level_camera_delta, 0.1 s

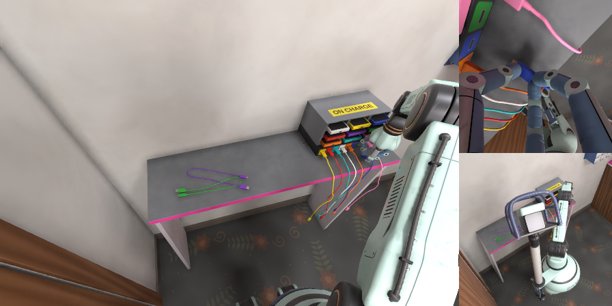R 556 644 514, -1 100 -1, 35 -1 -94, 11, tips 0 -29 147, 5 2 144, -7 2 145. Base. Head -15 50. Camera 1524, 0 77 64, 100 0 0

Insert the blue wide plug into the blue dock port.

R500500500500500500496t500500501i492499496m512497493 B500500500
